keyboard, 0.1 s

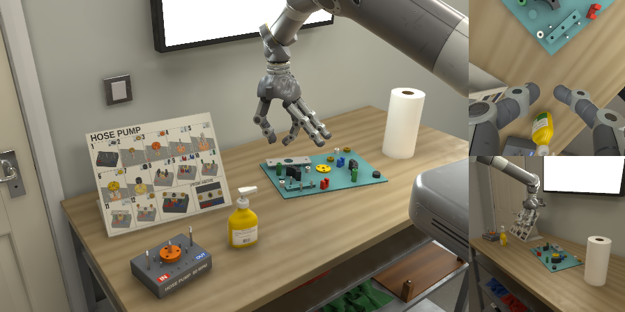R 115 512 1100, 4 100 -8, 88 -7 -47, 16, tips 0 -21 176, 30 123 158, 0 19 178, -30 124 157. Base. Camera 1535, -1 46 89, 100 1 0

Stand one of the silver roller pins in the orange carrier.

> d11 f16 w13 k1 e2
